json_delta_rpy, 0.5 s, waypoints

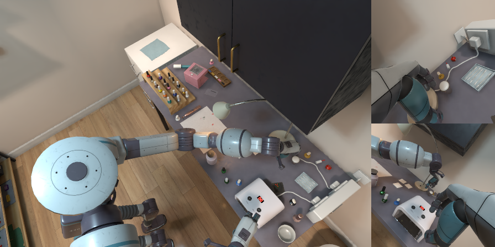R 601 -274 230, 21 12 -97, 84 48 25, 46, tips 22 25 153, 33 91 154, 9 91 154. L 970 -24 111, 5 5 -100, -100 -5 -5, 64, tips 22 -16 153, 34 -101 155, 9 -100 154. Base. Camera 473 -366 1339, 5 53 -85, 93 -34 -16

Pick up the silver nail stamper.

{"right": {"position": {"x": 0.1, "y": -0.1, "z": 0.1}, "rotation": {"roll": 0.2, "pitch": -0.1, "yaw": 0.0}, "thumb": {"thumb_x": -0.3, "thumb_y": -0.9, "thumb_z": 0.3}, "index": {"index_x": 0.0, "index_y": 0.6, "index_z": 0.2}, "middle": {"middle_x": 0.0, "middle_y": 0.1, "middle_z": 0.0}}, "left": {"position": {"x": 46.1, "y": -35.7, "z": -13.0}, "rotation": {"roll": -3.3, "pitch": 2.3, "yaw": -4.8}, "grip": 0.53, "thumb": {"thumb_x": 0.3, "thumb_y": -0.4, "thumb_z": 0.0}, "index": {"index_x": -0.2, "index_y": 0.6, "index_z": 0.0}, "middle": {"middle_x": 0.0, "middle_y": -0.3, "middle_z": 0.0}}, "base": {"forward": -0.2, "left": 0.0, "turn_left": 0.0}}
